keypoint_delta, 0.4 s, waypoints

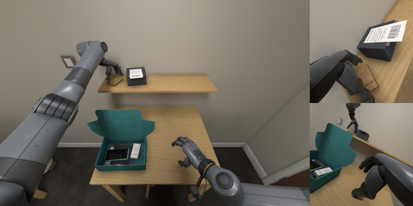R 107 528 242, -35 87 34, -21 -43 88, 62, tips 17 7 123, 27 86 125, 6 86 125, -16 87 121. L -258 377 664, 0 100 0, -45 0 -89, 96, tips 17 13 122, 29 -102 125, 6 -107 125, -18 -107 121. Base. Head 0 42. Camera 1521, 0 67 74, 100 0 0

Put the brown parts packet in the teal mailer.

R500500500499498504501502496t500500500m500501500r500500500 L501531502501502502499499503t500500500i500496498m500500500r500500500 B500500500 E499500
